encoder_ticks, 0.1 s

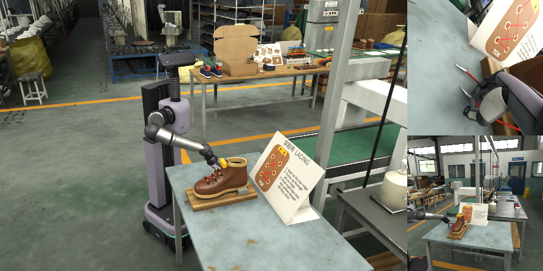R joints 109 50 54 105 -115 -37 50, 544 -124 3, 0 0 -100, 94 35 0, 6, tips 14 26 90, 15 53 92, 6 37 62, -8 34 55. Torso joints 676. Base. Camera 1423 -1220 968, -61 66 -44, 74 68 -1
3283,2613,2658,3247,745,1629,2621,6,14,26,90,15,53,92,6,37,62,-8,34,55,676,0,0,2048

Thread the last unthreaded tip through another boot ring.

3275,2611,2656,3245,733,1634,2628,5,14,27,90,15,53,92,5,37,62,-8,34,55,676,0,0,2048
